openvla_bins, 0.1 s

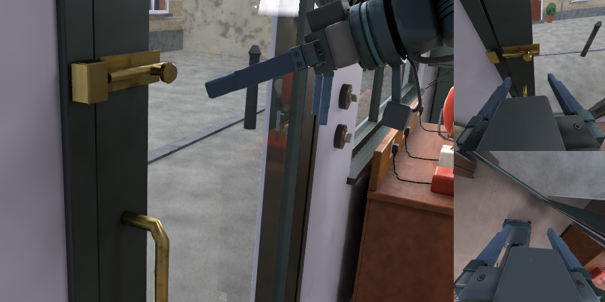R 194 -78 1079, -5 95 29, 2 -29 96, 80. L 12 -76 560, -84 23 49, 44 -25 86, 80. Camera 1442, 5 -95 -29

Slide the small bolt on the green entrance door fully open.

done
